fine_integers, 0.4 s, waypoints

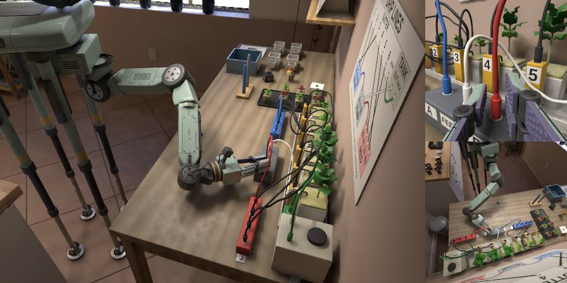R 808 -420 73, 97 24 -4, 24 -97 2, 21. Base. Camera 610 -1104 724, 4 78 -63, 100 -6 -1
80829,-41988,7341,-21392,-2767,-20671,2053,0,0,0

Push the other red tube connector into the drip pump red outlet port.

75194,-41553,9073,-23275,-1275,-20184,2056,5,16,0
